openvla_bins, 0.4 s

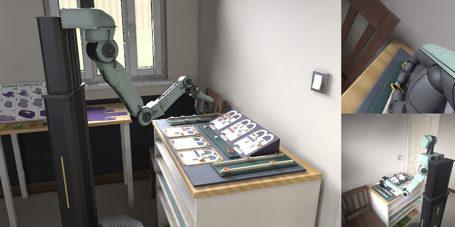R 215 8 1934, 8 95 32, 95 -17 27, 6, tips 22 38 128, 24 74 131, 8 52 89, -13 49 80. Base. Camera 619, -2 -95 -30

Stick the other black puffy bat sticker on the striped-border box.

128 130 128 127 128 128 0 128 130 128 129 122 128 128 128 128 128 128 128 128 128 128
